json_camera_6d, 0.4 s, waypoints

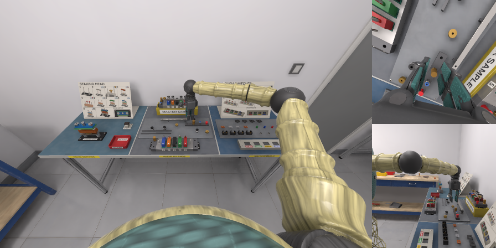R 28 -57 918, 0 74 67, -22 -66 72, 30. Head -10 42. Camera 677, 0 -74 -67
{"arm": {"position": [0.028, -0.057, 0.918], "rotation": [-0.976, 0.144, -0.161, -0.216, -0.656, 0.723], "gripper": 0.030}, "head": [-0.169, 0.733]}

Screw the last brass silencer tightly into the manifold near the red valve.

{"arm": {"position": [0.058, -0.046, 0.956], "rotation": [-0.864, 0.340, -0.372, -0.504, -0.581, 0.639], "gripper": 0.030}, "head": [-0.169, 0.733]}
